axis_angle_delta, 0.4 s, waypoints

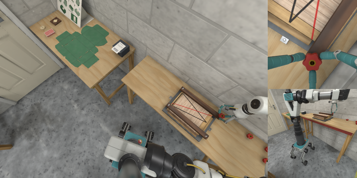R 437 -503 927, 0 0 -100, 94 -35 0, 34, tips 0 -23 199, 22 12 199, -20 12 199. Base. Head 20 69. Camera 107 7 1785, 34 13 -93, 34 -94 -1

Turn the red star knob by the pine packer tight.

position: 0.1 0.0 0.0; rotation: 0.00 0.00 -1.00 45.9; gripper: 5.2; thumb: 0.0 4.5 -2.0; index: -5.3 -2.9 -3.0; middle: 5.3 -3.2 -3.2
base: 0.0 0.0 0.0
